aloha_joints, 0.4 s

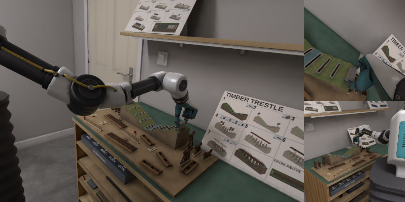R joints 32 50 58 40 -62 0, 495 -670 125, 0 -1 -100, 91 -41 1, 26, tips 15 18 124, 15 73 126, 7 45 63, -10 43 56, -22 42 51. Torso joints 410. Base. Camera -244 -770 462, 90 30 -32, 35 -93 9
[0.563, 0.871, 1.012, 0.705, -1.074, 0.001, 0.27, 0.015, 0.018, 0.124, 0.015, 0.073, 0.126, 0.007, 0.045, 0.063, -0.010, 0.043, 0.056, -0.022, 0.042, 0.051, 0.410, 0.000, 0.000, 0.000]

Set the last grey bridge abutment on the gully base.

[0.567, 0.865, 0.997, 0.702, -1.064, -0.007, 0.11, 0.017, 0.039, 0.120, 0.018, 0.052, 0.120, 0.007, 0.045, 0.063, -0.011, 0.042, 0.056, -0.022, 0.042, 0.051, 0.410, 0.000, 0.000, -0.001]
